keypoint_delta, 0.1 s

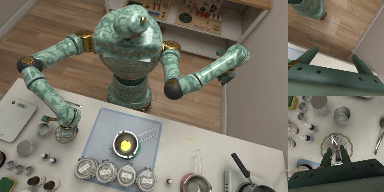R -335 814 185, -40 91 -8, -20 0 98, 27. L 427 673 430, 0 100 0, 100 0 -8, 110. Base. Camera 913, 8 89 44, 100 -9 0

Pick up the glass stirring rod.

R506474501 L500500500
